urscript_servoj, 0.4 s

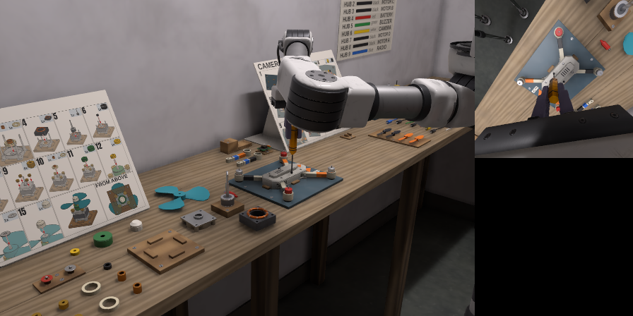R joints -70 94 79 122 81 97 163, 636 62 143, 0 0 -100, 59 81 0, 17. Torso joints 605. Base. Camera -33 947 504, 65 -67 -36, -71 -70 0
servoj([-1.2211, 1.6394, 1.3834, 2.1324, 1.4131, 1.6963, 2.8490])
rq_move(217)
set_torso([0.605])
set_base([0.000, 0.000, 0.0000])

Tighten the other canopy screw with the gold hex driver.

servoj([-1.2239, 1.6511, 1.3800, 2.1310, 1.3995, 1.6919, 2.7333])
rq_move(237)
set_base([0.000, 0.000, 0.0001])
